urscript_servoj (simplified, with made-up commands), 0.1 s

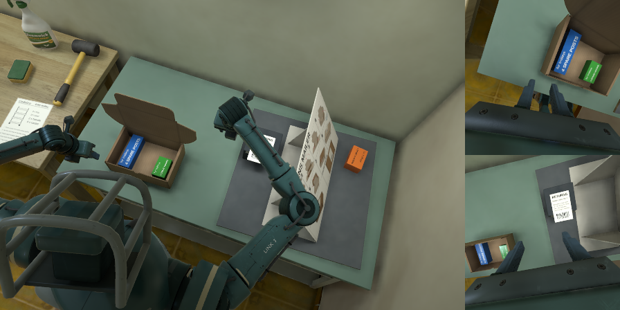R joints 92 28 -73 89 78 -100 55, 539 -111 313, 27 2 -96, 7 -100 0, 76. L joints 63 94 -75 132 80 -66 53, 344 346 157, 25 -11 -96, 19 -97 16, 31. Torso joints 435. Base. Camera 16 -253 1262, 42 12 -90, 36 -93 5
right: servoj([1.6077, 0.4861, -1.2694, 1.5602, 1.3688, -1.7403, 0.9530])
right: rq_move(78)
left: servoj([1.1075, 1.6397, -1.3014, 2.3082, 1.3888, -1.1434, 0.9195])
left: rq_move(184)
set_torso([0.435])
set_base([0.000, 0.000, 0.0000])

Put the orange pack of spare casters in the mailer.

right: servoj([1.6070, 0.4877, -1.2688, 1.5614, 1.3691, -1.7395, 0.9526])
left: servoj([1.1079, 1.6388, -1.3008, 2.3093, 1.3877, -1.1453, 0.9216])
set_base([0.003, -0.025, 0.0243])
